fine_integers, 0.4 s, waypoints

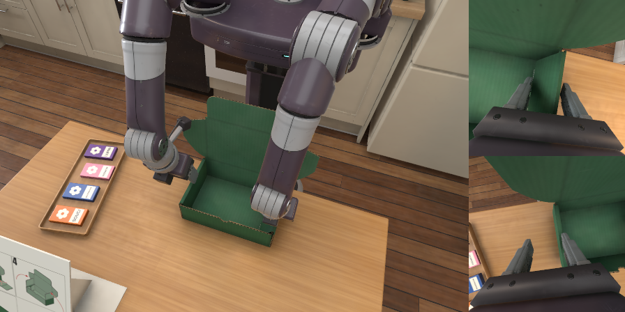R 417 -115 91, -39 1 -92, -2 100 2, 58. L 395 134 34, -45 4 -89, -1 100 5, 58. Base. Camera 813 163 741, -59 -21 -78, -35 94 1
41750,-11480,9150,376,-27459,-217,5763,39515,13397,3393,345,-26765,-630,5774,0,0,0

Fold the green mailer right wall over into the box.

41739,-11465,8514,264,-27479,23,5692,39521,13776,3152,79,-26754,265,0,20,42,0
